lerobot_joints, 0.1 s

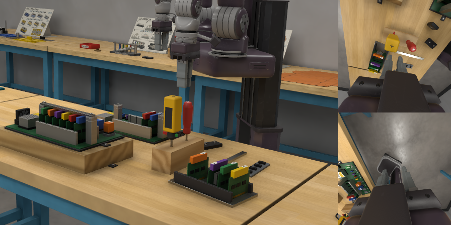R joints 72 -4 45 104 0 35 -24, 156 -477 1129, 0 0 -100, -75 -66 -1, 40. L joints 45 4 26 123 2 28 -89, 256 382 1130, 1 -1 -100, -67 -74 0, 16. Torso joints 875. Base. Camera 624 1849 1415, -21 -95 -24, -98 21 4
{"right_j1.pos": 71.8, "right_j2.pos": -3.9, "right_j3.pos": 44.8, "right_j4.pos": 103.9, "right_j5.pos": 0.4, "right_j6.pos": 35.2, "right_j7.pos": -23.6, "right_grip.pos": 42, "left_j1.pos": 45.2, "left_j2.pos": 4.0, "left_j3.pos": 25.9, "left_j4.pos": 122.6, "left_j5.pos": 1.6, "left_j6.pos": 27.8, "left_j7.pos": -89.0, "left_grip.pos": 17, "t1.pos": 875.3, "forward.pos": 0.0, "left.pos": 0.0, "turn_left.pos": 0.0}

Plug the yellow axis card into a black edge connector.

{"right_j1.pos": 71.7, "right_j2.pos": -3.9, "right_j3.pos": 44.9, "right_j4.pos": 104.0, "right_j5.pos": 0.3, "right_j6.pos": 35.1, "right_j7.pos": -23.5, "right_grip.pos": 42, "left_j1.pos": 52.6, "left_j2.pos": 8.1, "left_j3.pos": 25.4, "left_j4.pos": 117.8, "left_j5.pos": -0.4, "left_j6.pos": 28.2, "left_j7.pos": -81.1, "left_grip.pos": 17, "t1.pos": 875.2, "forward.pos": 0.0, "left.pos": 0.0, "turn_left.pos": 0.0}
